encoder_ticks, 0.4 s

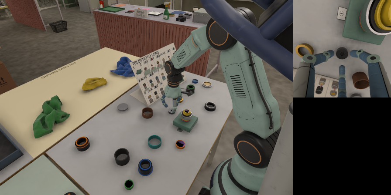R joints 23 19 113 5 40 -99, 393 -171 42, 0 0 -100, 30 96 0, 48, tips 0 -32 147, 28 16 146, -28 16 146. Torso joints 270. Base. Camera 38 500 701, 49 -62 -62, -80 -60 -4
2307,2265,3335,2101,2507,923,48,0,-32,147,28,16,146,-28,16,146,270,0,0,2048

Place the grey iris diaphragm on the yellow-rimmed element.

2306,2277,3341,2103,2488,922,48,0,-32,147,27,16,146,-28,16,147,270,0,0,2048
